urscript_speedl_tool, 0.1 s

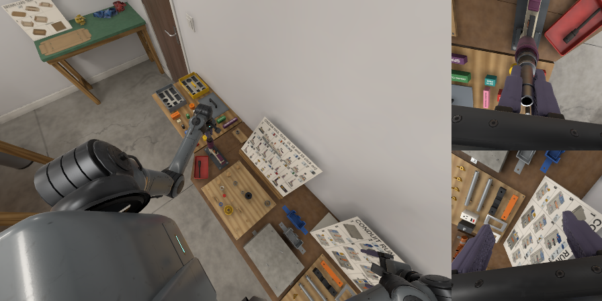R 514 664 -170, 0 100 0, 20 0 98, 94. L -105 799 465, 0 100 0, -79 0 -61, 18. Base. Camera 1054, 0 91 40, 100 0 0

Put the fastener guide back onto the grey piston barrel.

speedl(in_tool([0.000, 0.000, 0.000, 0.00, 0.00, 0.00]), a=5) # right
rq_move(0) # right
speedl(in_tool([-0.002, -0.003, 0.012, -0.03, 0.01, -0.01]), a=5) # left
rq_move(163) # left
set_base([0.000, 0.000, 0.00])
